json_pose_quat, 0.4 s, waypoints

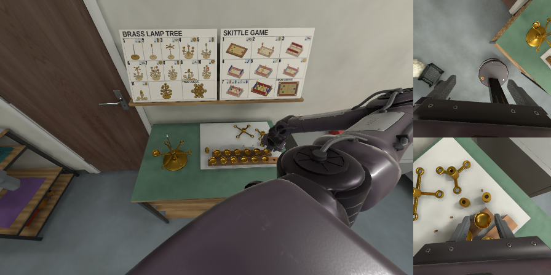R 257 -645 81, 12 -39 -91, -96 -28 0, 52. L 415 231 503, 0 0 -100, 0 -100 0, 110. Base. Head -39 50. Camera 114 -50 751, 50 -40 -77, -62 -78 0
{"right": {"position": [0.257, -0.645, 0.081], "rotation": [0.123, 0.784, -0.585, 0.168], "gripper": 0.052}, "left": {"position": [0.415, 0.231, 0.503], "rotation": [0.001, -1.000, 0.000, 0.001], "gripper": 0.110}, "base": [0.000, 0.000, 0.000], "head": [-0.674, 0.872]}

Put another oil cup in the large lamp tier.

{"right": {"position": [0.256, -0.643, 0.046]}, "left": {"position": [0.416, 0.231, 0.503]}}
